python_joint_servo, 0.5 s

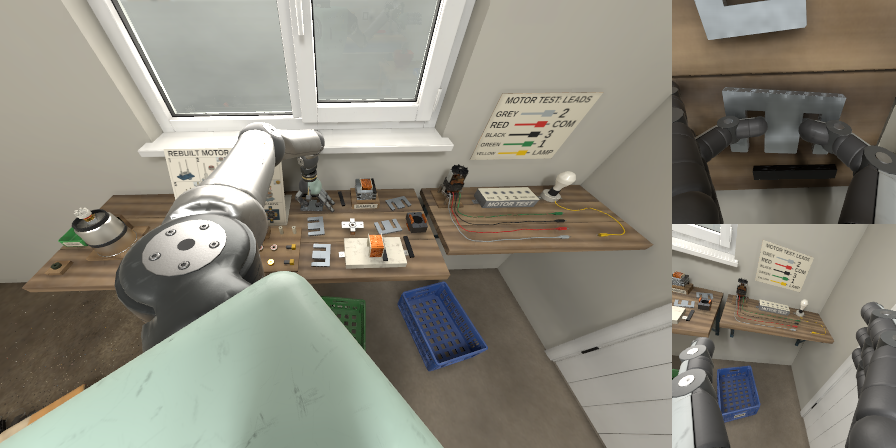R joints -25 59 66 120 -59 30 144, 472 -405 465, 75 65 -13, 65 -66 38, 126, tips 0 -75 145, 23 74 147, 0 74 147, -23 74 147. L joints 84 59 -124 41 -60 25 37, 483 685 10, -2 1 -100, -72 69 2, 25, tips 0 22 129, 23 -91 139, 0 -21 130, -23 -91 139. Torso joints 733. Base. Head 50 47. Camera 104 60 679, 43 52 -74, 77 -64 0
right.servo_j([-0.428, 1.024, 1.151, 2.100, -1.023, 0.520, 2.511])
right.gripper.move(0.126)
right.move_thumb(0.000, -0.075, 0.145)
right.move_index(0.023, 0.074, 0.147)
right.move_middle(0.000, 0.074, 0.147)
right.move_ring(-0.023, 0.074, 0.147)
left.servo_j([1.463, 1.030, -2.168, 0.723, -1.044, 0.443, 0.640])
left.gripper.move(0.025)
left.move_thumb(0.000, 0.022, 0.129)
left.move_index(0.023, -0.091, 0.139)
left.move_middle(0.000, -0.021, 0.130)
left.move_ring(-0.023, -0.091, 0.139)
torso.move(0.733)
base.move(0.000, 0.000, 0.000)
head.move(0.879, 0.828)

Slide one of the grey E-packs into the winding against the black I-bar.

right.servo_j([-0.428, 1.023, 1.153, 2.101, -1.025, 0.521, 2.511])
left.servo_j([1.616, 1.288, -2.016, 1.275, -1.083, -0.013, 0.630])
left.gripper.move(0.010)
left.move_thumb(0.000, 0.007, 0.121)
left.move_index(0.023, -0.084, 0.143)
left.move_middle(0.000, 0.000, 0.117)
left.move_ring(-0.023, -0.089, 0.140)
